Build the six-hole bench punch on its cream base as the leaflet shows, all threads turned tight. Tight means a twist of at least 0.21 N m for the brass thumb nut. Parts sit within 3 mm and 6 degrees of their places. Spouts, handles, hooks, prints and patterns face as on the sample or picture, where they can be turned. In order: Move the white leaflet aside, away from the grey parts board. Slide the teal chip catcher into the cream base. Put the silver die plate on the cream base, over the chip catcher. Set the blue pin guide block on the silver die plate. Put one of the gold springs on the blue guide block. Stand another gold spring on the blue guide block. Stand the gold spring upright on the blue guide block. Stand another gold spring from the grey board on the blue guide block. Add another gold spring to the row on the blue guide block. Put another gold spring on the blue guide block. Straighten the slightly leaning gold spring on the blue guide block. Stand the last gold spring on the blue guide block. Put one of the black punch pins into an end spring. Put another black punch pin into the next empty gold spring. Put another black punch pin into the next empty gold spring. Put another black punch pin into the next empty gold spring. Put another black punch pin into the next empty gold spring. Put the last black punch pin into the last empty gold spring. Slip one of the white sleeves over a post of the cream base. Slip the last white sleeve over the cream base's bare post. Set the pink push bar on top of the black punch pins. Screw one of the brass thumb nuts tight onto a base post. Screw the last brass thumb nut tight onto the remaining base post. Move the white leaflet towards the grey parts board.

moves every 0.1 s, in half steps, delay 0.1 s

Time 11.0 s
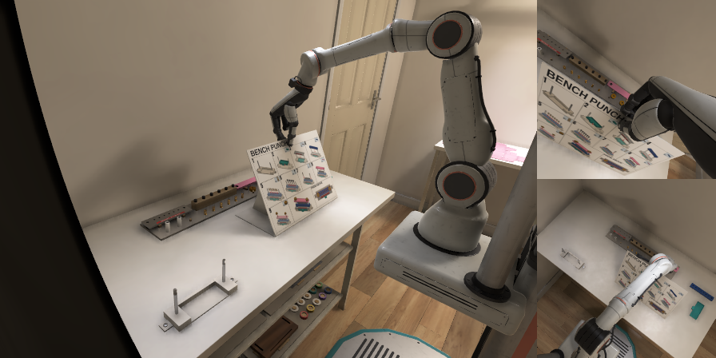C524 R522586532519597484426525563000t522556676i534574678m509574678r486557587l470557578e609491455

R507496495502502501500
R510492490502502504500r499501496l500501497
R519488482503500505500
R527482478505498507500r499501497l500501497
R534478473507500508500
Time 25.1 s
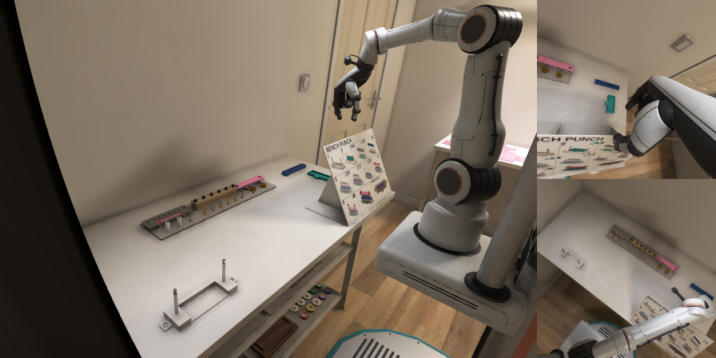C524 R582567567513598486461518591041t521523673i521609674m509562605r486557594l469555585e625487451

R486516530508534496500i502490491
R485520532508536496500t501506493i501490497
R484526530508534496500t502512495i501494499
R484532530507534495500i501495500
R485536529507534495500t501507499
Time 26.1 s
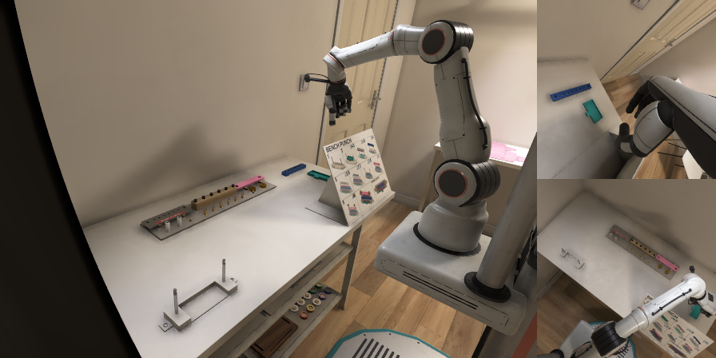C524 R574581583513599489524508597015t524540654i525591656m509562605r486557593l470555584e611496470

R485568529503534492500t500502500i500499500m500501500r499500500l500500501
R486578527503532492500t500503499i500497499m500500499r500500499l500500499
R489590524502526494500t499498502i499503502m500500502r500499502l500500501
R492596519504520495500t500499501r500500501
R494600513502516497500i500502501
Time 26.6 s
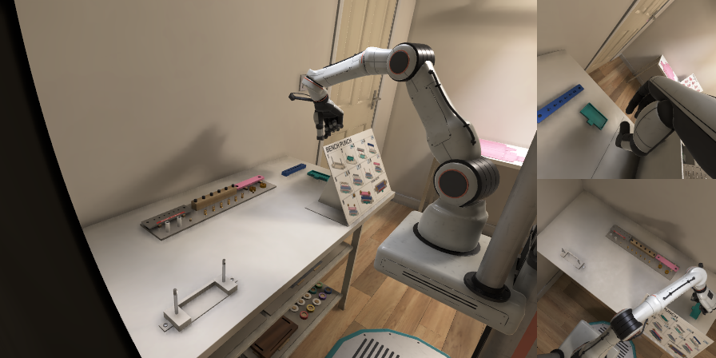C524 R569603592515598487555502583010t524544654i525588656m509562604r486557593l469555584e599510486

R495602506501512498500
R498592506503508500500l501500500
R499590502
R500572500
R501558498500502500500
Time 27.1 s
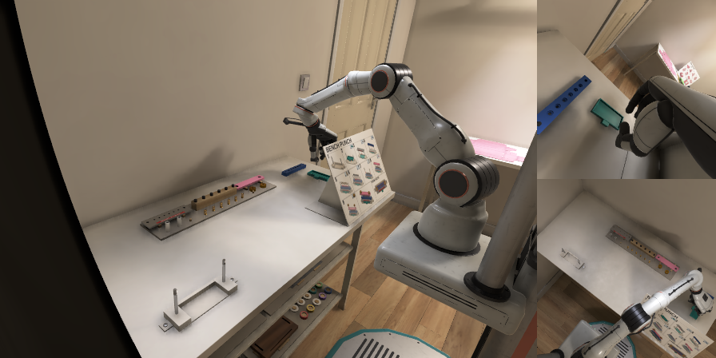C524 R568627595516598487564500577012t525543654i525590657m509562606r486557594l470555584e592524495

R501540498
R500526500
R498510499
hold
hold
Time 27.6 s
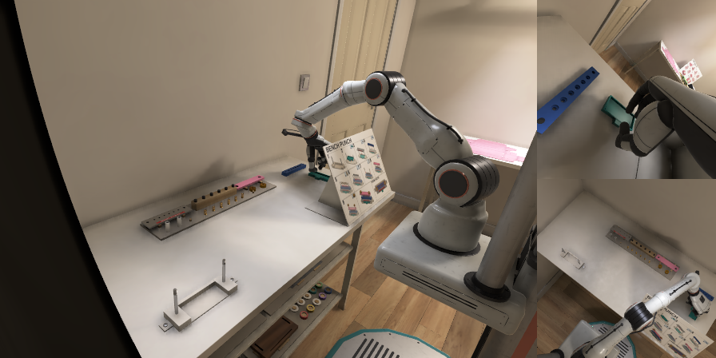C524 R568640595516598486564500576012t525543654i525590657m509562606r486557594l470555584e590529498

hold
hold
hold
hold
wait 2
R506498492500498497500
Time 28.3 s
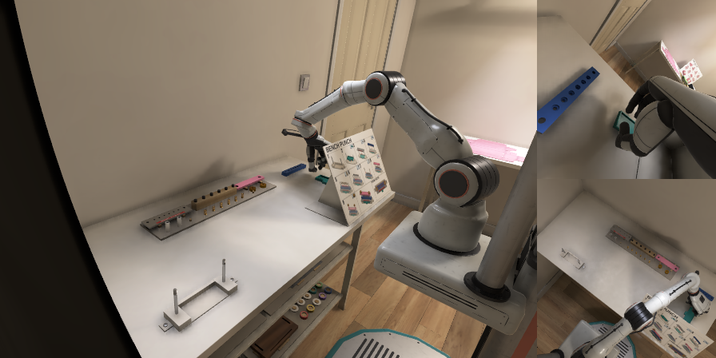C524 R567640595516598486564500576012t525543654i525590657m509562606r486557594l470555584e590529498

R511498483497498495500
R515498471492500491500
R521496463490500487500
R526496457488498486500
R526500454487498484500
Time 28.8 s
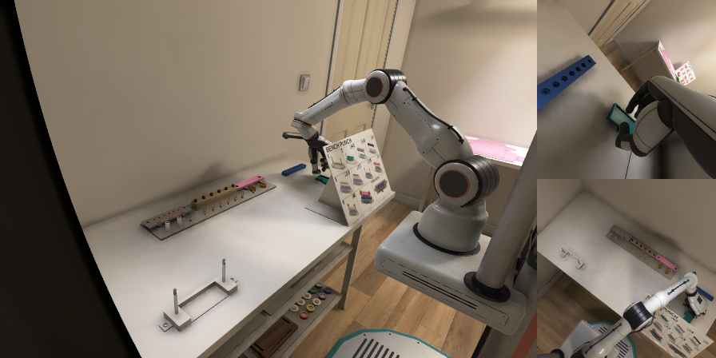C524 R572640589523595481564500577012t525543654i525590657m509562606r486557594l470555584e590527497

R520514465488498486500
R513526477493500489500
R507534488
R504534495498500499500
R501528498
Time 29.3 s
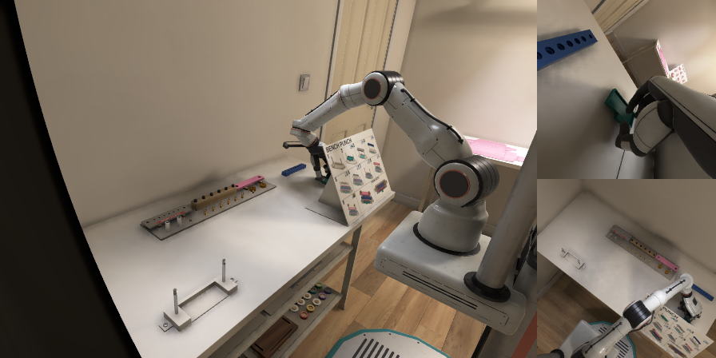C524 R576644582532592475563499578012t525543654i525590657m509562606r486557594l470555584e588529497

R501518498
R501506498
hold
R501500498
hold
Rt500503500i500497500
Rt500505500i500495500
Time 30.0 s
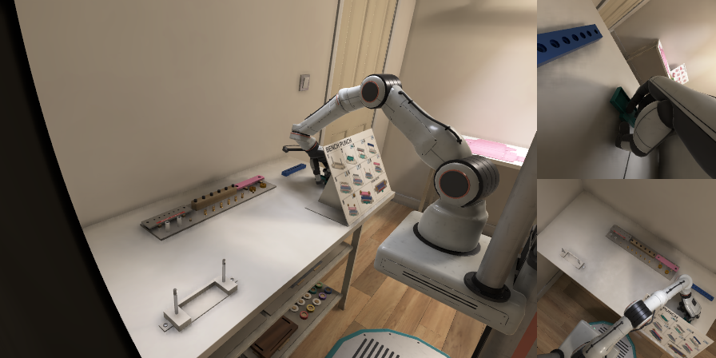C524 R576649582532591475563499578012t525543654i525590657m509562606r486557594l470555584e588531498

hold
Rt500503500i501495500
Rt500502500i501495500
Rt500497500
Ri500495500
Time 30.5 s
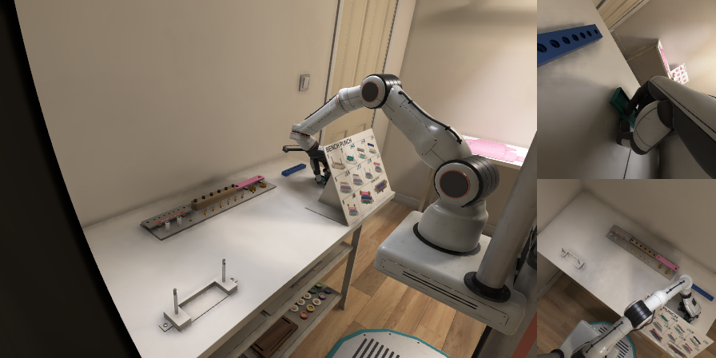C524 R576649582532591475563499578003t525548655i526583656m509562606r486557594l470555584e588531498

Ri500496500
Rt500499500i500496501
Ri501496501
Ri501496500
Rt500505499i500499499m500500499
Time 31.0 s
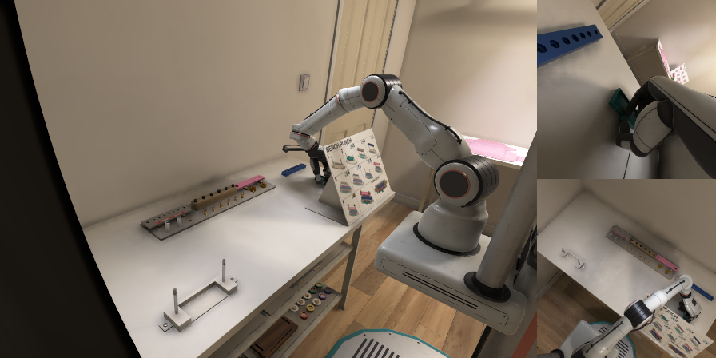C524 R576649582532591475563499578004t525544655i526578657m509562605r486557594l470555584e588531498

Rt501508498i500498498m500500496r500500497l500500497
Rt501511497i501496497m500499495r500500496l501500496
Ri501495497m500500495r500500496l501501496
Ri501493497m500500495r500500496l501501496
Rm500500495r500500496l501501496
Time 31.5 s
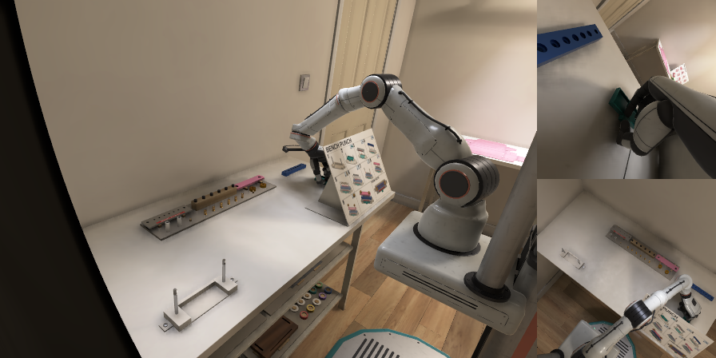C524 R576649582532591475563499578001t524547655i527578656m509561600r486557590l470556580e588531498

Rm500500496r500501496
Rm500500496r500501496l500501497
R501498498m500500496r500501496l500501497
R501490498m500500496r500501496l500501497
R501480498t501507497i501494497m500501496r500501496l500501497
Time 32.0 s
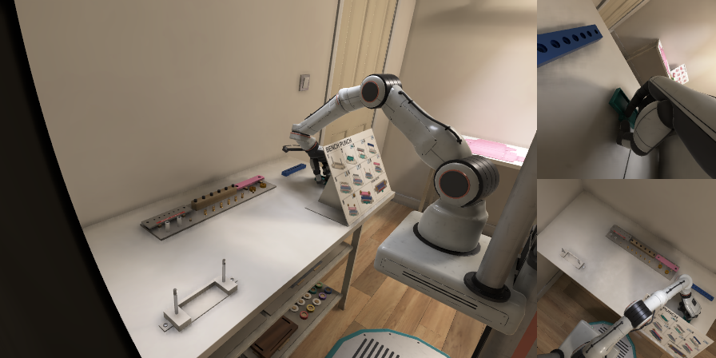C524 R576649582532591475563500578001t524547655i526578657m509562593r486558583l470558575e588531498

R496462492500498500500t501505498i501496498r499501497
R486450482500496500500t501504498i501497498m500502499r499502499
R468452460500490500500m500501501l500500501
R452460439498484499500r500501501
R443464424500482497500i500496498m500500502
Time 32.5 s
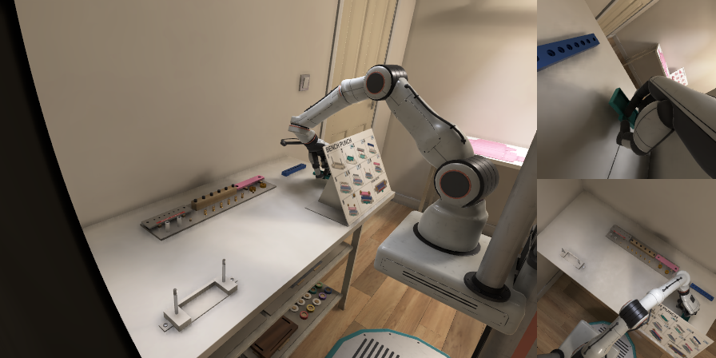C524 R571639576533591477559500581002t525547655i527578657m509563590r486560581l469559573e588524493

R438466417500480497500t500505499i500495498m500500501r500501500
R438468417498480499500t500504499i500496498l501500500
R435468415498480499500t501505498i501495498m500500499
R436468416498480499500m500500498r500501499l501500499
R441468417496480499500
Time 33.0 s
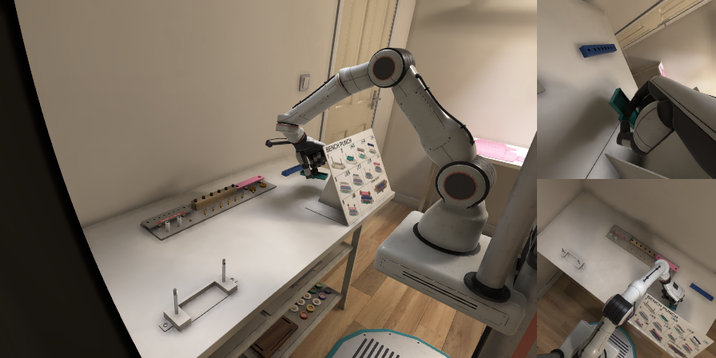C524 R556631556538591484543498590002t524547655i526578657m509563591r486561581l469559574e585513477

R442468416496480499500t501506498r500501498l500501499
R445468415498480499500t501505498
R447468412498480499500t501506498m500501499
R447468409497480500500t501505498
R450468409497480500500t501506498
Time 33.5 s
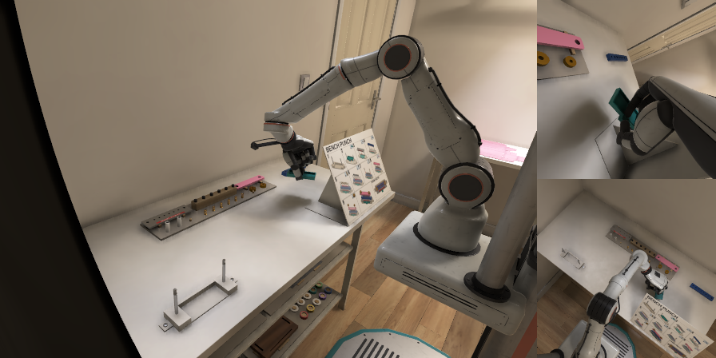C524 R539622531542590492523498597002t525547655i526578657m509564589r486561580l469560572e584505462

R451468410497480498500i501494497
R454468410497480498500t501507497i501493496
R455468408498480499500t501508497
R458468408498480499500
R461468405497480500500
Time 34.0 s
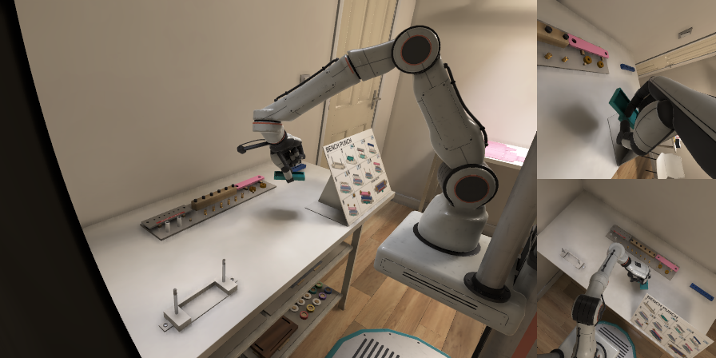C524 R526613507545589501503498600003t525548655i526578657m509564589r486561580l469560572e585500449

R462468406497480500500
R464468407497480498500
R462466403497480498500
R463468402498478499500
R463468405498478499500
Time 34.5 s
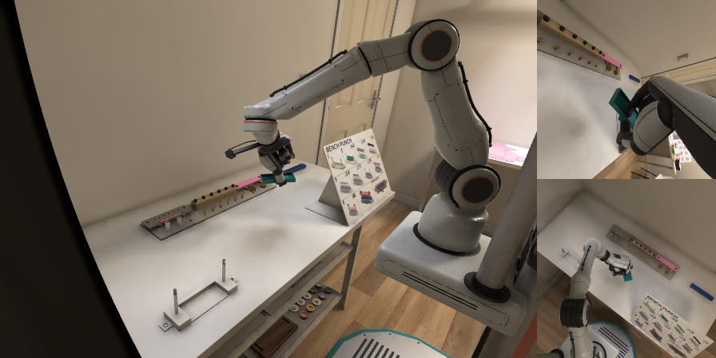C524 R515605481545589509483498599002t525548655i526578657m509564589r486561580l469560572e587497438

R463466405498480499500
R464468407498480499500t501507497
R463468405498480499500t501508496
R462468403497480498500
R462468403497480498500
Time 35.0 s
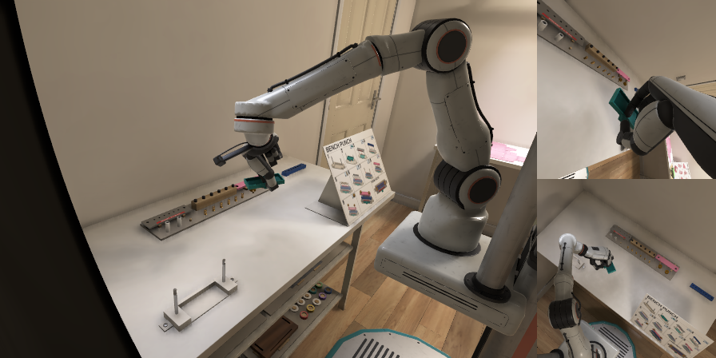C524 R506597458544588518466498594003t525548655i526578657m509564589r486561580l469560572e587497429

R465468409498480499500t500507497
R462468406497480500500t500506498i501494497
R464468407498480499500t501505498i501495497
R464472407498480499500t501506498i501494497
R462478403500478500500t501507497i501493497
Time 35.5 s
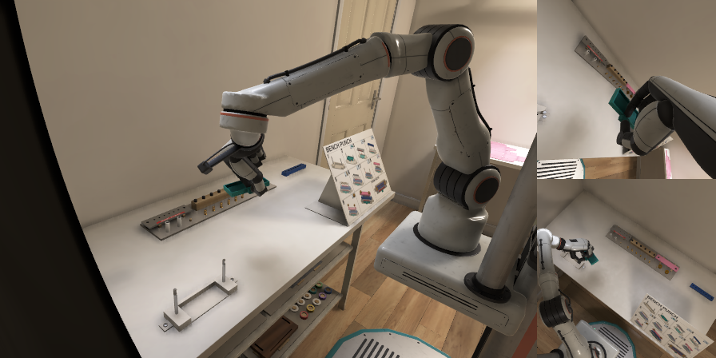C524 R495589432541587526448499585003t524548655i526578657m509564589r486561580l469560572e584500419

R463490405500478500500t501508496i502492496
R463510405498480499500
R464532410498480499500t501508497
R468556421500482500500
R474572433499484502500
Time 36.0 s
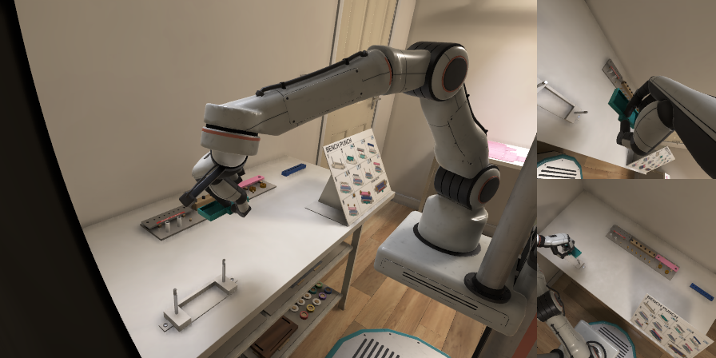C524 R485589406537586535432499574002t524548655i527578657m509564589r486561580l469560572e578508408

R480586451497488500500
R484596462497490500500
R489602476498494503500
R492606481498496503500
R496602489
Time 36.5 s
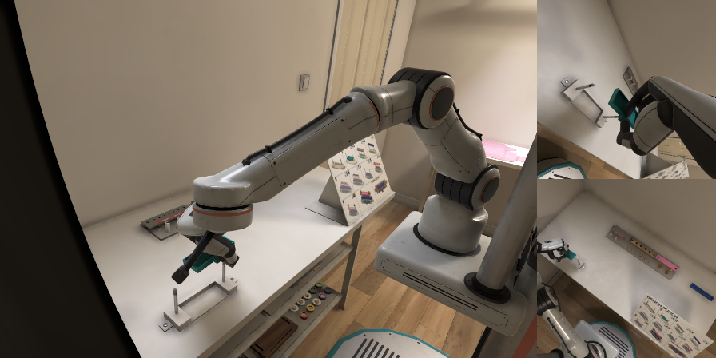C524 R479615392533586539424499566002t524548655i527578657m509564589r486561580l469560572e570520399

R498598493499498502500
R498582499
R500564500
R502544501
R503528502
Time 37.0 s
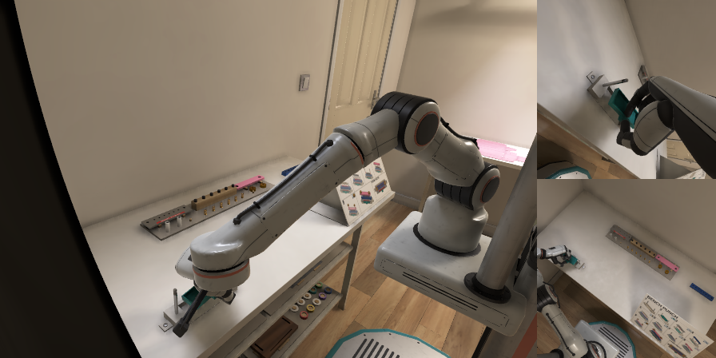C524 R478637390533586539424499565002t524548655i527578657m509564589r486561580l469560572e564531395

R502510501
R502502501t501505498i500495497
Rt501503499i500496498m500500501
Rm500499502r499499501l501499501
Rm500499503r500499502l501499502
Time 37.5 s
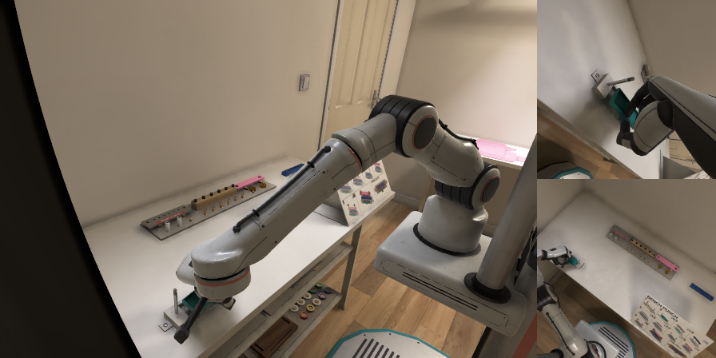C524 R478640390532586539424499564003t525547655i526578657m509564589r486561580l469560572e564533394

hold
R502498504t500505499
Rt499504499i500498500
R502498504t499502501i500500502m499499514r500497512l501497511
Rt500504501i500500502
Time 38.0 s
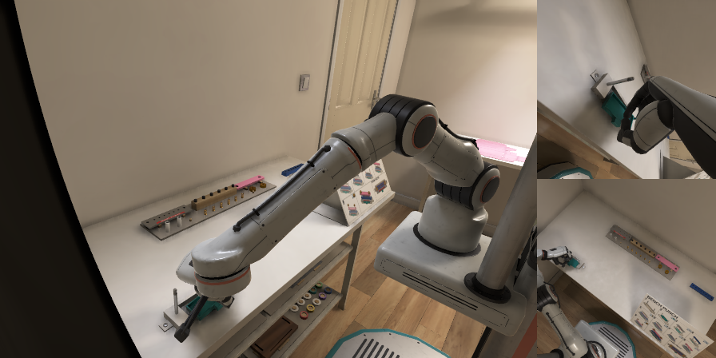C524 R478640391532586539424499565000t525552654i527574655m509563592r486560582l469559574e564532394

Rt500504501i500500501
Rt500505500l500500502
Rt500501499i500498499
Rt500502498i500496498m500500498r500500498l500500498
Rm500500497r500500497l501500497
R504500501499500502500t500500499i500500499
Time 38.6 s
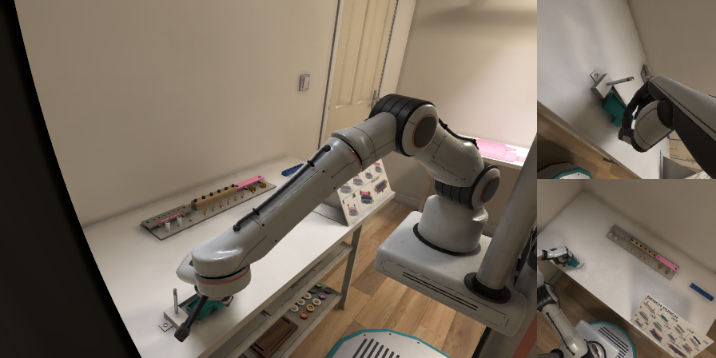C524 R478640391532586539424499564000t525556654i527574657m509562604r486557592l470556584e564532394

R506502499496500502500t500494501i499508500m500500501r499500500l501500500
R506502499496500502500t500488501i498515500m500500503r500500503l500500502
R507504501496500502500t500488500i498515500r500500503
R507504501496500502500t500492500
R507502501495500503500
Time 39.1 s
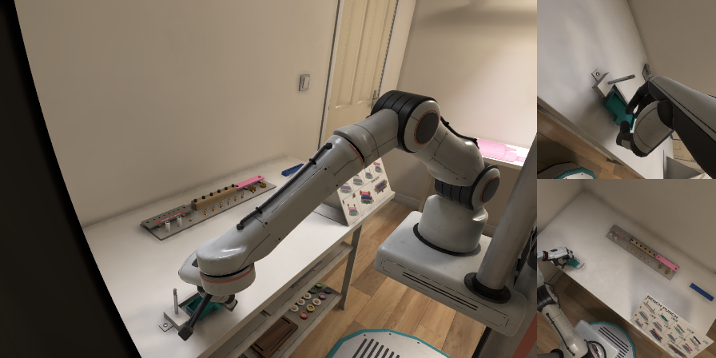C524 R479641391531588536424500564010t524545655i525589656m509562605r486557593l470556584e564530395

R507504501495500503500
R507506501496500502500
R506510499
R504512501
R504514501
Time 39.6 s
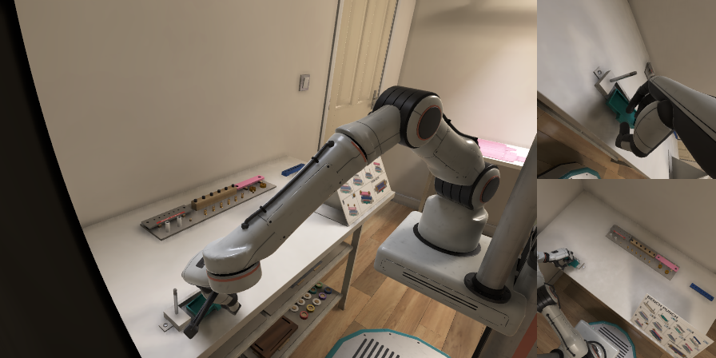C524 R480643390529590534424501564012t524543655i525590656m509562605r486557594l470556584e565528396

R503512502
R503508502
hold
hold
Rt500506500i500497500
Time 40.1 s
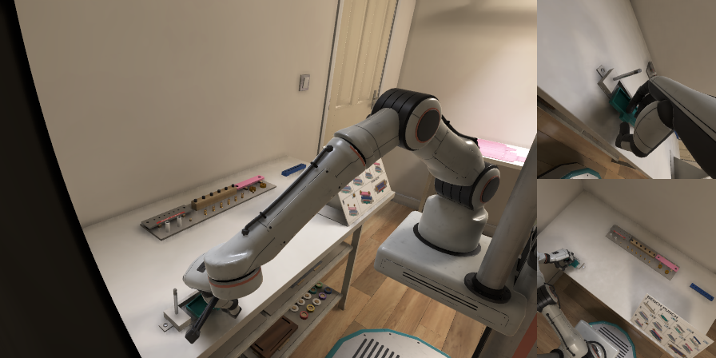C524 R480646391529590534423501564012t524543655i525590656m509562605r486557594l470556584e565530395

Rt500507500i500496501
Ri501496501
Ri501495500
Ri501495500
Rt500496500i500495500
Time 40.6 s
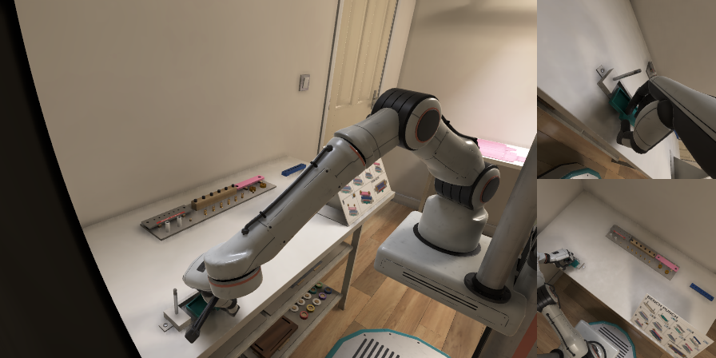C524 R480646391529590534423501564003t525549655i526585656m509562605r486557594l470556584e565529395

Ri500495501
Ri500495500
Rt500499500i501495500
Ri501495500
Ri500495500
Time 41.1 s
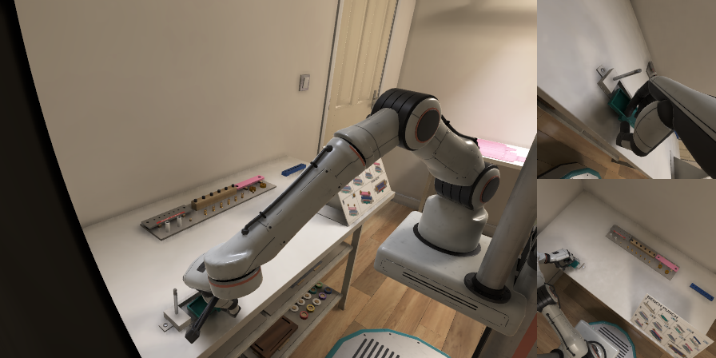C524 R480646391529590534423501564004t524545655i526578657m509562605r486557594l470556584e565530395

Rt500505499i500499499
Rt500507498i500499498m500500497r500500497l500500498
Ri501498498m500499495r500500496l501500496
Rt501508498i501495498m500500495r500500496
Ri501494497m500500495r500500496l501501496
